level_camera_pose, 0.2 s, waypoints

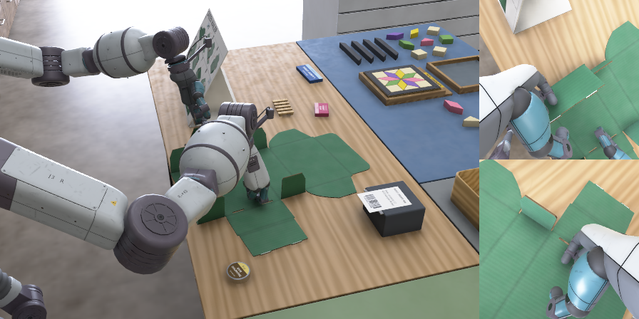R -5 912 1174, -18 81 56, 38 59 -71, 32, tips 24 22 137, 24 94 139, 9 54 93. L -124 792 1315, 37 56 -74, 10 -82 -57, 31, tips 24 -22 137, 24 -92 138, 8 -54 93. Base. Camera 941, -2 58 82, 100 4 0
R499728544482581556538559429032t500500500i500500500m500500500 L469698579537556426510418443031t500500500i500500500m500500500 B500500500

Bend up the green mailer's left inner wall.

R499733543477576560536564432044i498524501m499500500 L474699571538556426510418444032t500501499
